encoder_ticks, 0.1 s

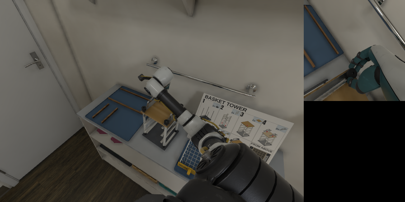R joints 17 40 96 13 -86 48, 479 -520 253, 1 1 -100, 67 -74 0, 18, tips 13 30 124, 24 63 125, 6 63 124, -10 41 57, -22 41 51. Torso joints 459. Base. Head -43 43. Camera 51 -63 786, 53 -50 -68, -68 -73 0
2236,2503,3136,2195,1070,2592,18,13,30,124,24,63,125,6,63,124,-10,41,57,-22,41,51,459,0,0,2048,1558,2537

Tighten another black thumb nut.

2252,2485,3126,2165,1049,2598,3,17,42,120,23,57,123,6,59,123,-10,42,56,-21,40,52,459,0,0,2048,1560,2535
